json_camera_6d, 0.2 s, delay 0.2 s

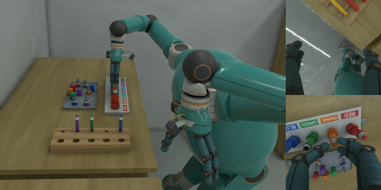R -127 -70 1459, -7 94 32, -4 32 -95, 17, tips 0 -18 145, 12 17 146, -12 17 147. L 105 156 746, -5 91 40, -65 -34 68, 126, tips 0 75 145, 12 -74 147, -12 -74 147. Base. Camera 653, 5 -91 -40
{"right": {"position": [-0.127, -0.070, 1.459], "rotation": [0.996, 0.084, -0.018, -0.043, 0.318, -0.947], "gripper": 0.017, "thumb": [0.000, -0.018, 0.145], "index": [0.012, 0.017, 0.146], "middle": [-0.012, 0.017, 0.147]}, "left": {"position": [0.105, 0.156, 0.746], "rotation": [-0.756, 0.228, -0.614, -0.653, -0.338, 0.678], "gripper": 0.126, "thumb": [0.000, 0.075, 0.145], "index": [0.012, -0.074, 0.147], "middle": [-0.012, -0.074, 0.147]}, "base": [0.000, 0.000, 0.000]}

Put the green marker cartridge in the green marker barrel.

{"right": {"position": [-0.138, -0.067, 1.389], "rotation": [0.997, 0.081, -0.019, -0.044, 0.323, -0.945], "gripper": 0.021, "thumb": [0.000, -0.019, 0.145], "index": [0.012, 0.019, 0.146], "middle": [-0.012, 0.018, 0.147]}, "left": {"position": [0.105, 0.156, 0.746], "rotation": [-0.756, 0.228, -0.614, -0.653, -0.338, 0.678], "gripper": 0.126, "thumb": [0.000, 0.075, 0.145], "index": [0.012, -0.074, 0.147], "middle": [-0.012, -0.074, 0.147]}, "base": [0.000, 0.000, 0.000]}
